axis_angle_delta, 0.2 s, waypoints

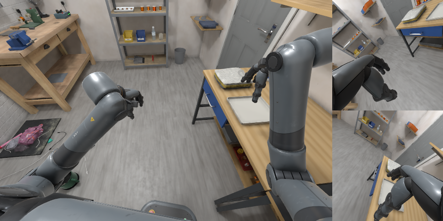R 555 -254 1093, 0 0 -100, 100 0 0, 96, tips 17 -13 122, 29 106 123, 6 107 125, -18 107 121. L 467 199 991, 0 0 -100, -100 9 0, 59, tips 17 -9 123, 27 -85 125, 6 -85 124, -13 -40 67. Base. Head 9 49. Camera 127 12 1401, 65 10 -75, 15 -99 0

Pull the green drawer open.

right position: 0.0 0.0 0.0
left position: 0.1 -0.1 0.0; rotation: 0.02 0.07 -1.00 0.5; gripper: 6.0; thumb: 0.0 0.0 0.0; index: 0.0 0.0 0.0; middle: 0.0 0.0 0.0; ring: 0.0 0.0 0.0
base: -1.0 0.0 -5.9
head: 0.1 0.0
